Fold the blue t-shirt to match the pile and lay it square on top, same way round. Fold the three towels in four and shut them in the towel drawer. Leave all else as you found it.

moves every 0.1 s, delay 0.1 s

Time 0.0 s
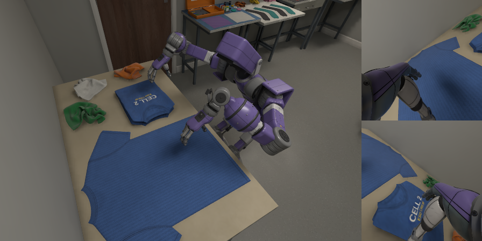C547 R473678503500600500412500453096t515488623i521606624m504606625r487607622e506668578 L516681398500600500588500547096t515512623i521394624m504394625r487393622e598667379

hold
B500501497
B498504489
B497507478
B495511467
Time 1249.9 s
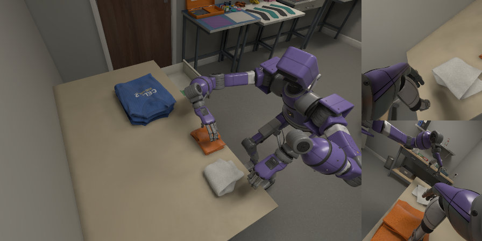C547 R538703421512597479546476415096t515487623i521606624m504606625r487607622e557686507 L579691350500600500588500547042t515482624i521425626m504424625r487424622e668673348

R500509500
R500512500499500500500
R501515500
R501515500
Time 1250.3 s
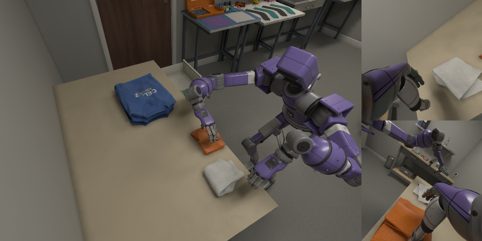C547 R538706421512597479546476415096t515487623i521606624m504606625r487607622e557688508 L579691350500600500588500547042t515482624i521425626m504424625r487424622e668673348

R501513498
R503508494
R506505490
R507501487
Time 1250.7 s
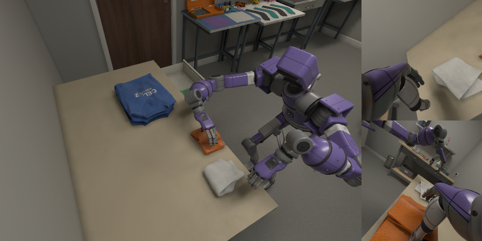C547 R539711420512597479546475415096t515487623i521606624m504606625r487607622e557691508 L579691350500600500588500547042t515482624i521425626m504424625r487424622e668673348

R507500487
R507499487
R507500487
R507499487
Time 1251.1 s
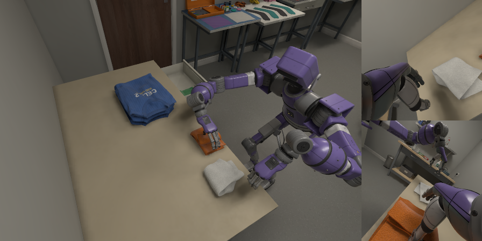C547 R542712415512597479546476415096t515487623i521606624m504606625r487607622e558691505 L579691350500600500588500547042t515482624i521425626m504424625r487424622e668673348

R507499487
R508499486
R507499487
R507498487e501496493
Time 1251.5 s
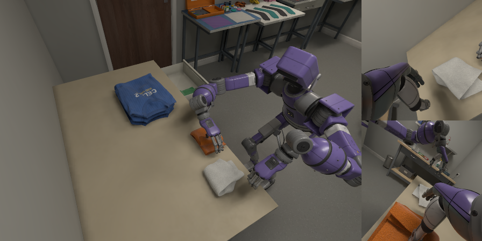C547 R545711409512597479546476415096t515487623i521606624m504606625r487607622e558691501 L579691350500600500588500547042t515482624i521425626m504424625r487424622e668673348

R506498488
R507497487
R507497487
R507497487
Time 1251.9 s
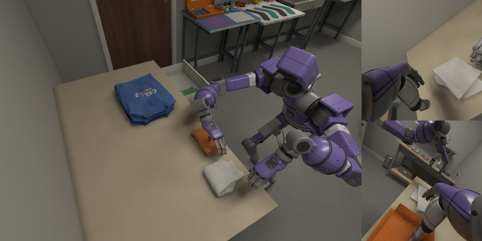C547 R548710404512597479546476415096t515487623i521606624m504606625r487607622e558690497 L579691350500600500588500547042t515482624i521425626m504424625r487424622e668673348

R507496488
R507495488
R507495488
R507495488
